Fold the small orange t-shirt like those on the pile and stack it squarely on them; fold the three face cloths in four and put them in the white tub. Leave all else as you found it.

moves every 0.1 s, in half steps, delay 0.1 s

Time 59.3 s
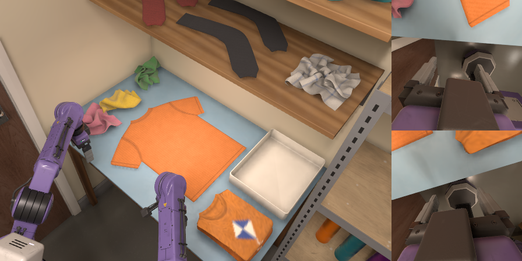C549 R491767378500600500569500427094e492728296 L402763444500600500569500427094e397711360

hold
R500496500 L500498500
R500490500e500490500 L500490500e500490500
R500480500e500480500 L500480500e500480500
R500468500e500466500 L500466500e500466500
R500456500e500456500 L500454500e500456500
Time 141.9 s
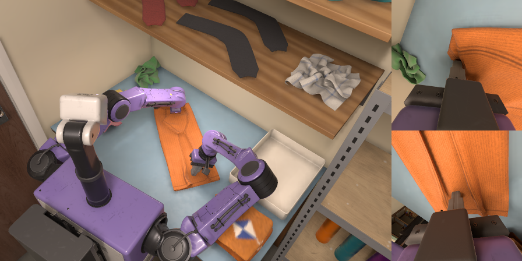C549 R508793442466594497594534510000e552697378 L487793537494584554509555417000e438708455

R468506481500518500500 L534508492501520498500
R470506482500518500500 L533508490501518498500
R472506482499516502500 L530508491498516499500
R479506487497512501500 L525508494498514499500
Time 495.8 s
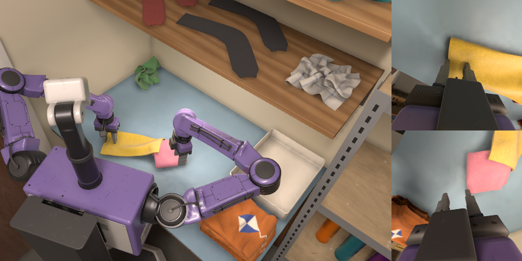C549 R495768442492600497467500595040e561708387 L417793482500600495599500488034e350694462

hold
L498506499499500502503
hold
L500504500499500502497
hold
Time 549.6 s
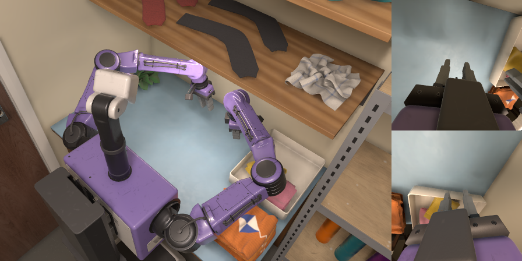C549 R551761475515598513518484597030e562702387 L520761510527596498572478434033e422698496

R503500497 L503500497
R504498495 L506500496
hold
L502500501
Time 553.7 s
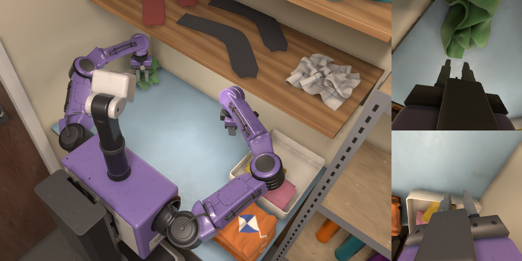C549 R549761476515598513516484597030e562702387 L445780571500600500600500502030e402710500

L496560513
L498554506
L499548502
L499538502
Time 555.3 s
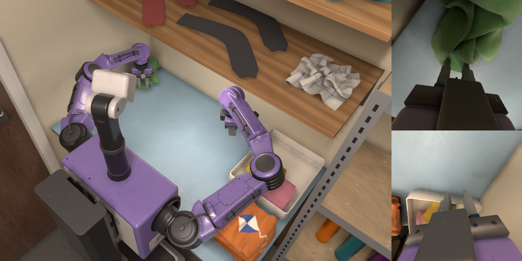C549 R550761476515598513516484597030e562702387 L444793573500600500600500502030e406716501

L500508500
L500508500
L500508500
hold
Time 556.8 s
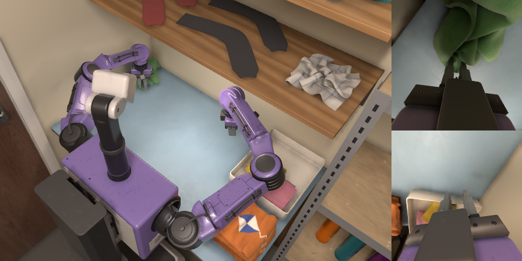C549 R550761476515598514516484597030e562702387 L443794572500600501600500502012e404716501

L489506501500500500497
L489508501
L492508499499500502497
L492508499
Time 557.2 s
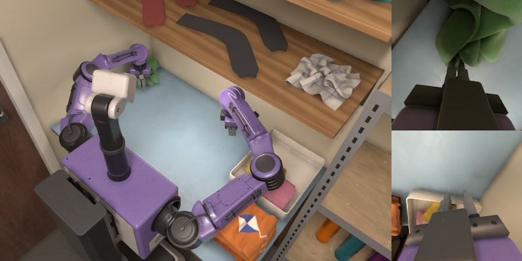C549 R550761476515598514516484597030e562702387 L442794572501600501600499502005e403716501

L492508499
hold
hold
hold
hold
L496508501
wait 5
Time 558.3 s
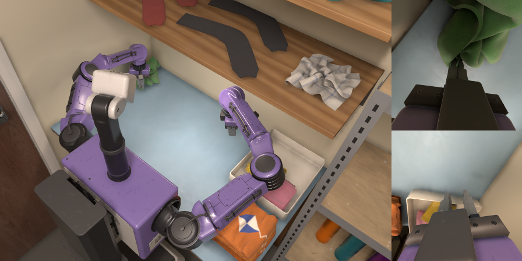C549 R550761476515598514516484597030e562702387 L441794572500600501600500502005e403716501

hold
hold
hold
hold
hold
hold
hold
L496510501
hold
L496508501
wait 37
L499502497
R498500499 L500492494498502499500
R495500496 L503472486498506499500
R494500494 L507448479498510499500
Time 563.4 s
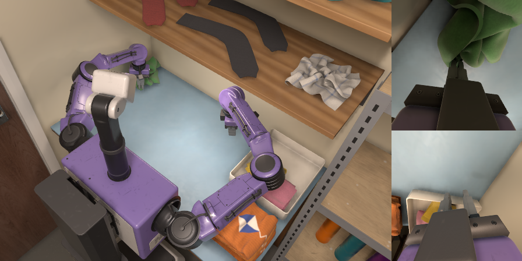C549 R549761476515598513516484597030e562702387 L441793572500600500600500501005e402715501

R493500489 L512428470500514500500
R492500487500500500503 L516420465500516500500
R490500486501502503500 L518428460500520500500
R487500487503502505500 L518438458502526501500
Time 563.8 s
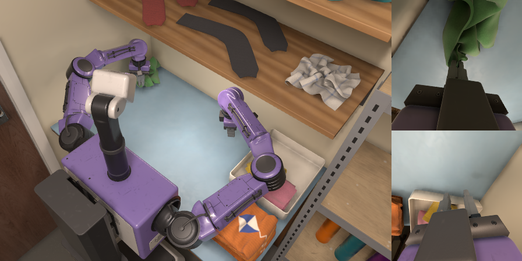C549 R548761474515598514516484597033e562701386 L444781567500600500600500493004e397708499

R488498485505504510500 L520450454504530499500e460476487
R488498485506506513500 L523458451504534499500e457482483
R489498484508506513500 L526462448505538497500
R488498485508506515503 L526466448507538498500
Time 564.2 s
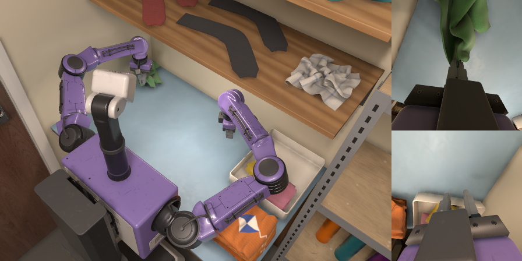C549 R546761472509598516520482596033e564701383 L447774560501600503597500476004e391704497

R488498485508506515500 L527468446507540498500
R486498485506506515500 L529470444507538498500
R487498483506506515500 L530474442507538498500
R487498483506506513500 L530476441507538498500
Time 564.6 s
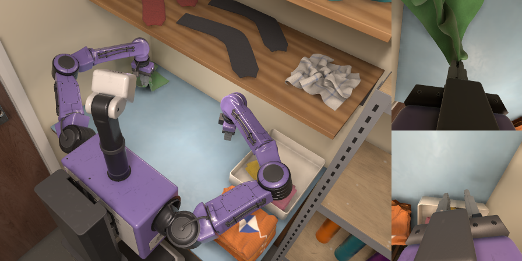C549 R544761470502598520524480595036e567702378 L451769551503600507590500456004e386702494

R487498481508508513500 L529478440507538498500
R487498481508508513500 L529478440505540497500e477502492
R487498481508506515500 L529476440507540498500e479504493
R487498481508506515503 L529478438507538498500
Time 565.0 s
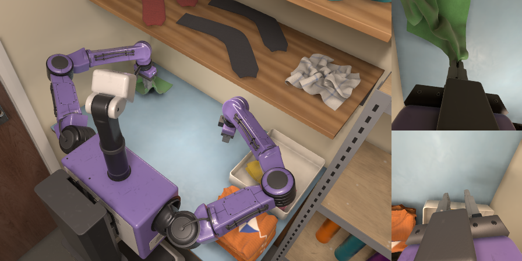C549 R542760467496597524530478593036e569703374 L456766542506599510579501438004e382702493

R487498481506506515500 L529478438507538498500
R485498480508506515500 L530478436507538498500
R485496480508506515500e513516468 L528476436505538497500
R484498480508506515500e513518466 L525474437507538498500
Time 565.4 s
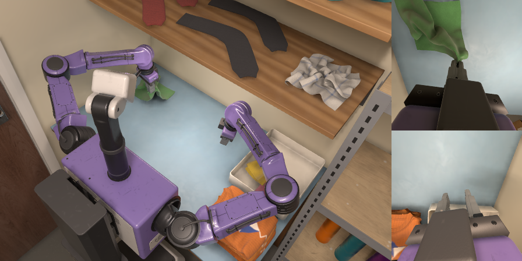C549 R540760464489595528534477591039e571705368 L461762532509599512564504424004e379702491

R484498478507506517500e513520466 L523474436507538498500
R484498478506506519503 L523474436509538499500
R485496476506504519500 L522474434509538499500
R485496474506504521500 L521474431511538499500
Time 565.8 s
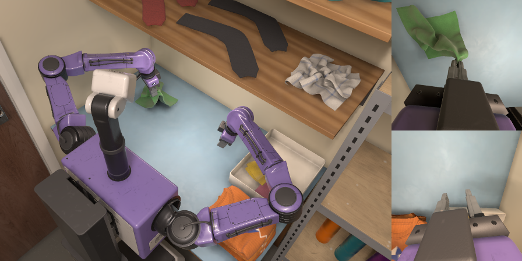C549 R538760460481593532539477589042e573708363 L464758522513598515547507412004e377701490

R484496472506504521500 L519474430511538499500
R484496472506504521500 L518476428511538499500e491502495
R484496472506502521500 L518474428511538499500
R482496471505502523500 L518474426511538499500
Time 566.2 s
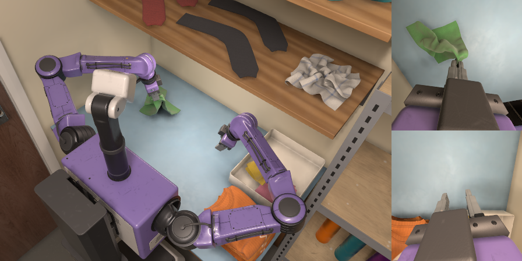C549 R535759456472589535544479588042e575711356 L468754511516597518529513405004e375701489

R483494469505502523500 L517474425509538497500
R484494467507504523500 L517474425509538497500
R484494467507504523500 L514472427509538497500
R484496467505504523503 L514470427511538499500
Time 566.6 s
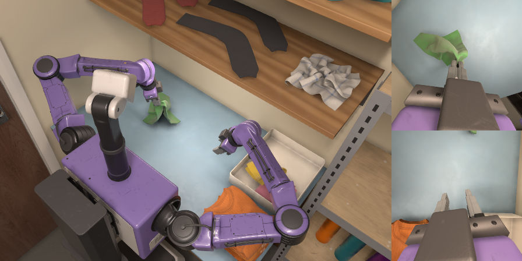C549 R533758451462584539548482586042e575714349 L470750500521596520509518402004e375700488

R483496469506502521500 L513468429511538499500
R483496469506502521500 L513466429511538499500
R481496468505502523500 L511464430511538499500
R482494471507502523500 L510460432511536499500
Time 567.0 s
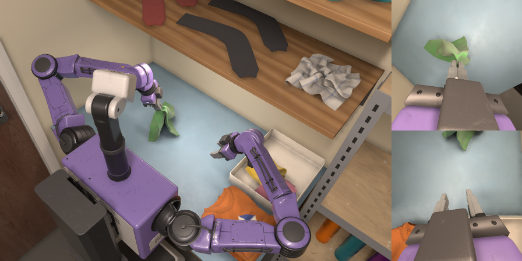C549 R530757446453578542551485585045e575717342 L472745488526594521489524404004e375697487

R480496470504502525500 L510454434511536499500
R482496471504500525503 L511448436510536501500e511474493
R480496470504498527500 L511440436510536501500
R482496471503498528500 L508432437510536501500
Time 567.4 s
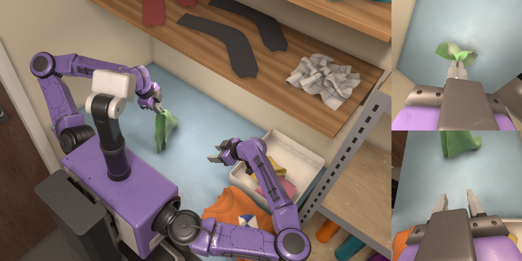C549 R527757442443570544553490584048e574720335 L474737478530593521470530409004e376693486

R482496471503498528500 L508424437510536501500
R482496473503498528500 L508420439511534504500
R481496475504498525500 L506422443509532503500e520470490
R484496478503498522500 L506428451509528503500e522478497
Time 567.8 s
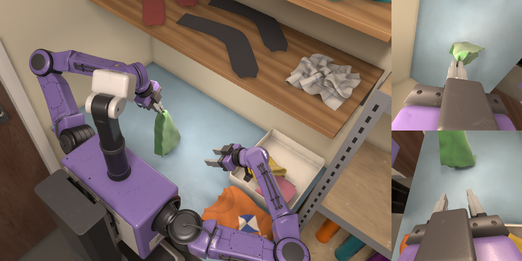C549 R524756437433560544553496585048e573722330 L475725469532592521454535418004e379686483

R487498481503500518500 L504444463506524502500
R490498486502500513500 L502460475504516501500
L501476485502510501500
hold
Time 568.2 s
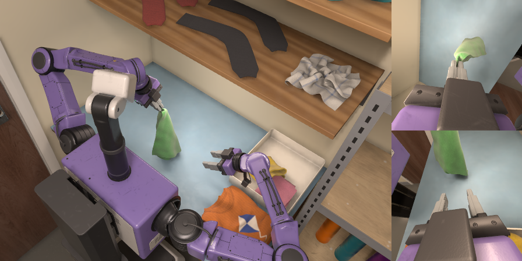C549 R523756435428553545553500585048e572724327 L476718464533592520445536425004e381684482

hold
hold
L500500500
hold
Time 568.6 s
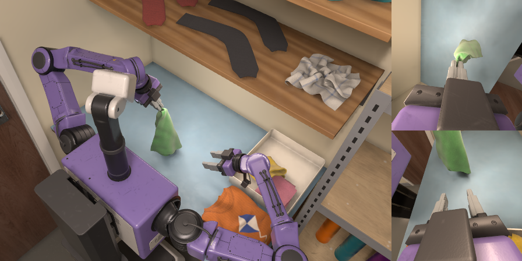C549 R523756435428553545553500585048e572724326 L476717463534592520444536425004e381684482

hold
hold
hold
hold
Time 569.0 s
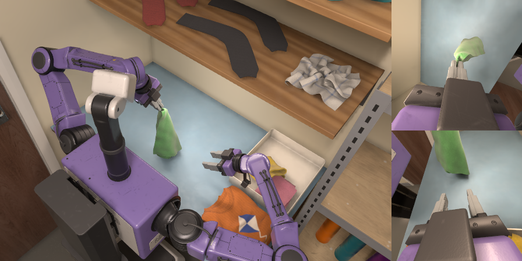C549 R523756435428553545553500585048e572724327 L476717463534592520445536425004e381684482

hold
hold
hold
hold
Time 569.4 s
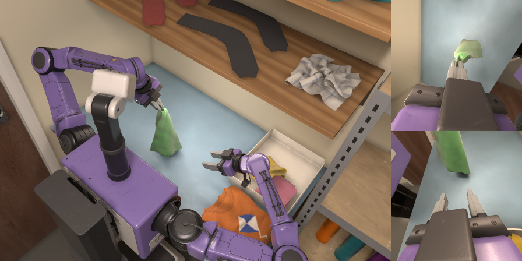C549 R523756435428553545553500585048e572724327 L476717463534592520445536425004e381684482

hold
hold
hold
hold
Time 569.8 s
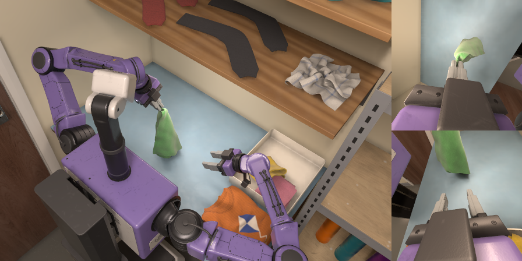C549 R523756435428553545553500585048e572724327 L476717463534592520445536425004e381684482

hold
hold
hold
hold
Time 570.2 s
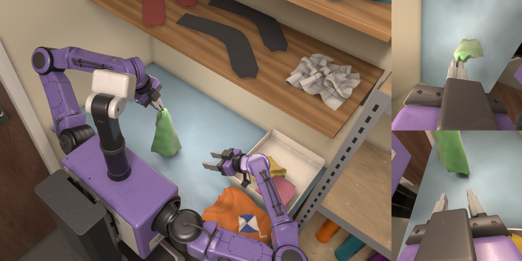C549 R523756435428553545553500585048e572724327 L476717463534592520445536425004e381684482

hold
hold
hold
hold
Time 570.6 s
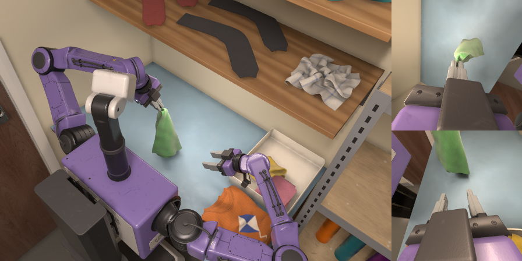C549 R523756435428553545553500585048e572724327 L476717463534592520445536425004e381684482

hold
hold
hold
hold
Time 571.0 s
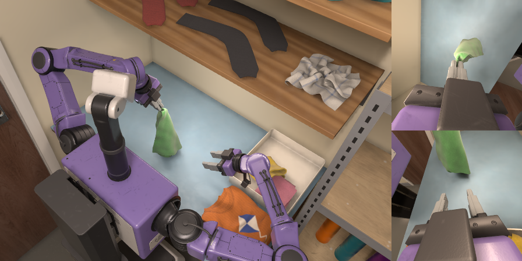C549 R523756435428553545553500585048e572724327 L476717463534592520445536425004e381684482

hold
hold
hold
R499500502 L500498500498496499500
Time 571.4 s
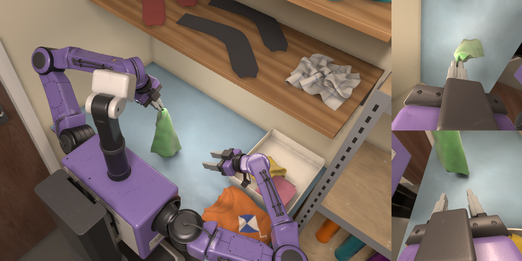C549 R523756435428553545553500585048e572724327 L476717463534592520445536425004e381684482

R497500501 L498498499498492499500
R494498504 L498496499494482498500
R492498506500502500500 L496494499492474499500e503494497
R491496508 L496492501488464498500
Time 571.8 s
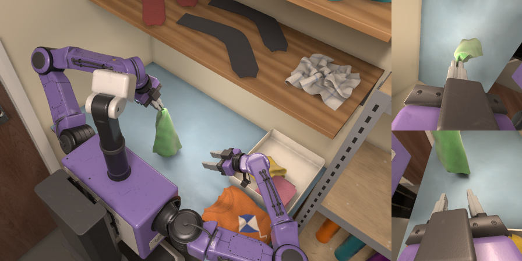C549 R522756435428553545553500585048e572724327 L476717463533592520451535420004e381683482

R489496509501504503497 L496492501486458497500e508492496
R489496509501504503497 L496490501484452497500e509492499
R486496510501504503500 L494490500482452498500e511496504
R486496510500504500500 L494490498482450498500e508494501
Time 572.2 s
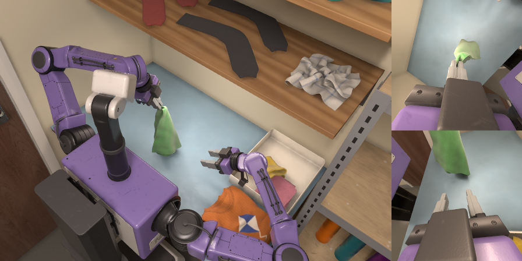C549 R520755437429552547555500584045e573724328 L475715463529594520472528408004e382682481

R488496511500504500500 L494492500482450498500e506492496
R488496511502506501500 L494492500484450499500e507494498
R488496511501506503497 L494492500484452499500e506496500
R486496510 L494492500484452499500e505494497
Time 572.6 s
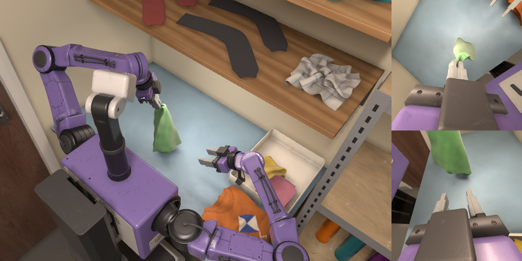C549 R518755438430552549557500582042e573723329 L474714463525595518498519402004e384681481

R486496510501504503500 L494494500484450497500e503494497
R486496510 L494496500482450496500
R488496511502504501500 L494496500482450496500e501496498
R488496511500504500500 L494496500482452498500
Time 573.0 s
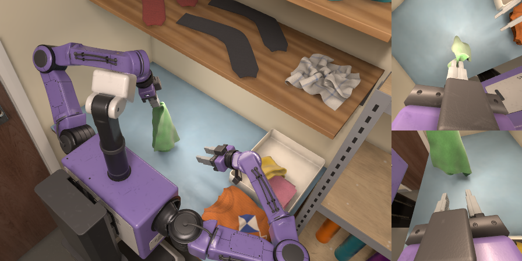C549 R516754440430551550559500581042e573723330 L473713463522596516524510404004e384680481

R488496511500506500497e502504507 L494496500484452499500e502500501
R486498510 L494498500484450499500e504502501
R486498510501506503500 L494498500485450499500e506506506
R486496510 L494498500488450498500
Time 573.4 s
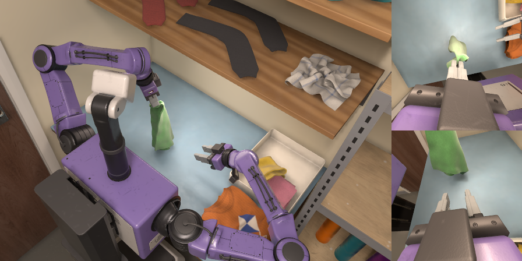C549 R514754442431551552561500580039e574723332 L472713463519597512549502413004e384680481

R486496510501504503500 L494498500490450499500e503494497
R486496510502504501500 L494500500492448499500e504496499
R486496510502506501500 L494500500491448501500
R486496510 L496500501491448501500e506492496
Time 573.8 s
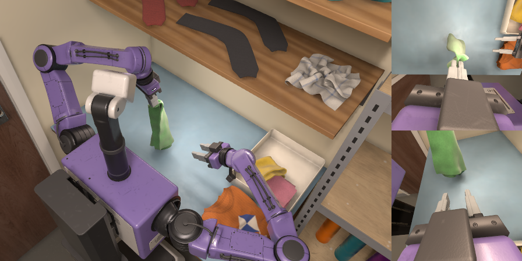C549 R512753443432549554563500578039e574723333 L471713463516598512571497430004e385680481

R488496511501506503500 L496500501491450501500e503494497
R489496509 L494500500492450499500e504498499
R489496509501504503497 L494500500492450499500e505502504
R486496510501504503500 L494500500492448499500
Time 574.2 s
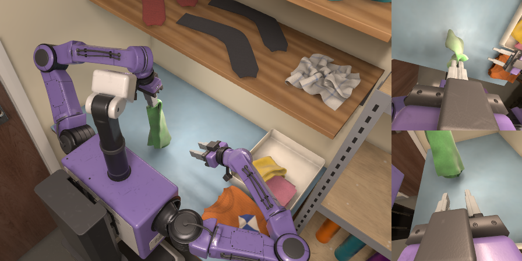C549 R510753445433548556565500576036e574723335 L470713463512599511588494452004e385679480

R486496510502506501500 L493500502492448499500
R486496510502506501500 L493498502493448502500e500492494
R485496508 L494498500491448501500e504498499
R486496510501504503500 L494498500491448501500
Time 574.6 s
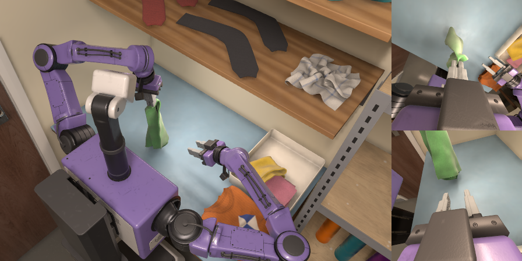C549 R508752446434548559567500575036e575722336 L469713464509599510598493479004e385678479

R486496510501504503500 L496500501492450499500
R486496510501506503500 L494500500494450500500e497492491
R487496508 L494500500494450500500
R487496508502504501500 L494500500494452500500
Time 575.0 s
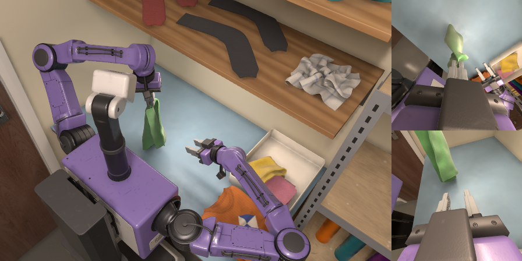C549 R506751448435547560569501573036e575721338 L468713464507599508600493507004e385677478

R489498509502504501500 L495500503494458500500
R492498506 L496500501494466500500
R494500504 L497500501496476501500
R496498501502502501500
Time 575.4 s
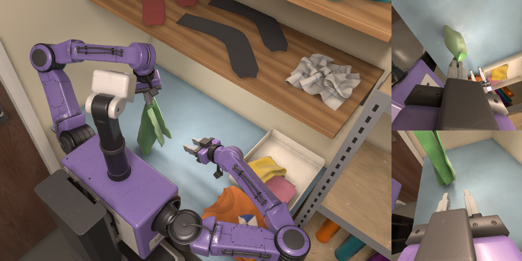C549 R504751449436546562570500572036e575721339 L468713464505600506596493527004e384676476

R497500501
hold
hold
hold
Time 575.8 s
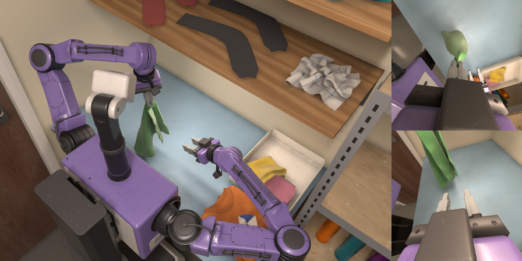C549 R504751449437545563570500571036e575721339 L468713464505600506595494530004e384676476

hold
hold
hold
hold
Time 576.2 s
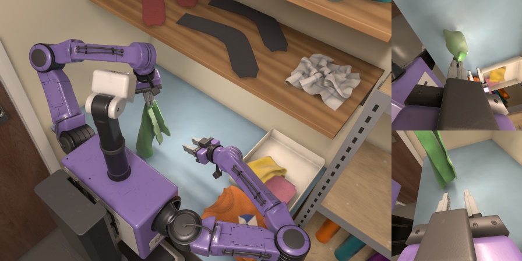C549 R504751449437545563570500571036e575721339 L468713464505600506595494529004e384676476

hold
hold
hold
hold
